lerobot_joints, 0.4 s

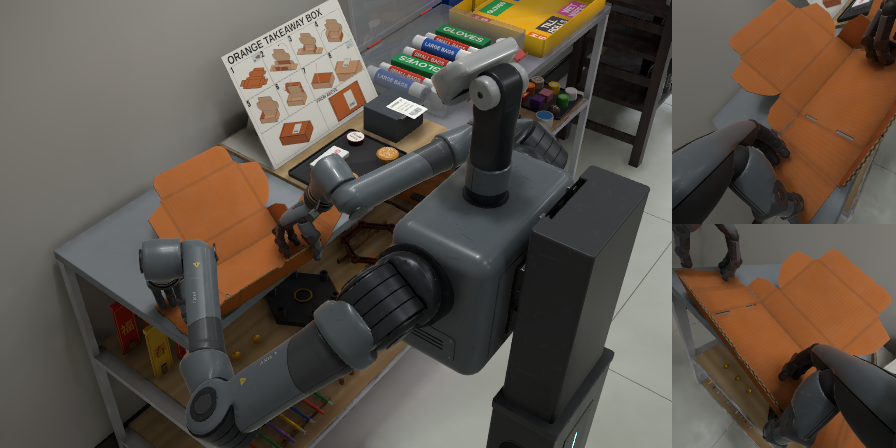R joints 41 54 -65 119 37 -70 67, 508 -88 827, -20 3 -98, 97 17 -19, 64, tips 17 10 124, 27 82 125, 6 99 122, -16 81 121. L joints 29 47 -36 101 50 -68 17, 591 188 829, -17 0 -99, -89 44 15, 50, tips 17 -14 124, 27 -80 125, 6 -80 124, -16 -80 121. Torso joints 638. Base. Camera -379 865 2002, 49 -59 -65, -78 -62 -2
{"right_j1.pos": 41.4, "right_j2.pos": 54.2, "right_j3.pos": -64.8, "right_j4.pos": 119.1, "right_j5.pos": 36.9, "right_j6.pos": -69.5, "right_j7.pos": 66.7, "right_grip.pos": 67, "right_thumb_x.pos": 16.8, "right_thumb_y.pos": 9.7, "right_thumb_z.pos": 123.9, "right_index_x.pos": 26.7, "right_index_y.pos": 81.8, "right_index_z.pos": 124.8, "right_middle_x.pos": 5.6, "right_middle_y.pos": 98.7, "right_middle_z.pos": 122.2, "right_ring_x.pos": -15.7, "right_ring_y.pos": 81.3, "right_ring_z.pos": 121.3, "left_j1.pos": 28.8, "left_j2.pos": 46.5, "left_j3.pos": -35.8, "left_j4.pos": 101.4, "left_j5.pos": 50.5, "left_j6.pos": -67.6, "left_j7.pos": 17.3, "left_grip.pos": 52, "left_thumb_x.pos": 17.1, "left_thumb_y.pos": -13.8, "left_thumb_z.pos": 123.9, "left_index_x.pos": 26.5, "left_index_y.pos": -79.7, "left_index_z.pos": 124.6, "left_middle_x.pos": 5.6, "left_middle_y.pos": -80.4, "left_middle_z.pos": 124.4, "left_ring_x.pos": -15.5, "left_ring_y.pos": -79.9, "left_ring_z.pos": 121.0, "t1.pos": 637.5, "forward.pos": 0.0, "left.pos": 0.0, "turn_left.pos": 0.0}

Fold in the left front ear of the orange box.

{"right_j1.pos": 41.4, "right_j2.pos": 53.6, "right_j3.pos": -65.3, "right_j4.pos": 117.6, "right_j5.pos": 39.9, "right_j6.pos": -69.7, "right_j7.pos": 65.7, "right_grip.pos": 51, "right_thumb_x.pos": 17.0, "right_thumb_y.pos": 11.1, "right_thumb_z.pos": 123.9, "right_index_x.pos": 26.6, "right_index_y.pos": 81.3, "right_index_z.pos": 124.8, "right_middle_x.pos": 5.6, "right_middle_y.pos": 90.9, "right_middle_z.pos": 124.6, "right_ring_x.pos": -15.9, "right_ring_y.pos": 81.6, "right_ring_z.pos": 121.3, "left_j1.pos": 26.7, "left_j2.pos": 46.8, "left_j3.pos": -36.5, "left_j4.pos": 102.5, "left_j5.pos": 48.2, "left_j6.pos": -66.0, "left_j7.pos": 17.8, "left_grip.pos": 52, "left_thumb_x.pos": 17.0, "left_thumb_y.pos": -13.6, "left_thumb_z.pos": 123.9, "left_index_x.pos": 26.3, "left_index_y.pos": -79.5, "left_index_z.pos": 124.4, "left_middle_x.pos": 5.6, "left_middle_y.pos": -80.6, "left_middle_z.pos": 124.8, "left_ring_x.pos": -15.9, "left_ring_y.pos": -79.8, "left_ring_z.pos": 121.0, "t1.pos": 636.7, "forward.pos": 0.0, "left.pos": 0.0, "turn_left.pos": 0.0}
